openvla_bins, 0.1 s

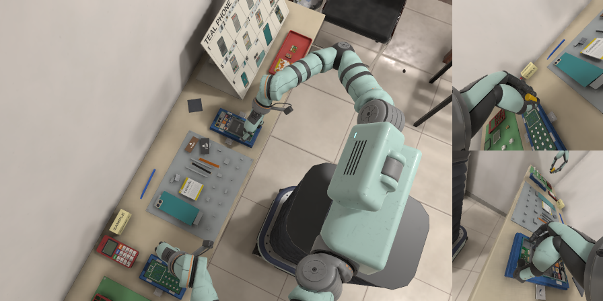R 92 -59 1309, 6 34 94, -70 68 -20, 27, tips 13 12 91, 13 67 91, 5 36 62. L -160 294 1099, 1 29 96, 90 41 -13, 5, tips 12 -31 104, 22 -48 106, 5 -47 105. Base. Camera 1257, 0 -29 -96

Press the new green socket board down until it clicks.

129 128 128 129 133 141 88 128 128 128 128 128 128 128 128 128 128 128 128 128 128 128 0 128 128 128 128 128 128 128 128 128 128 128 128
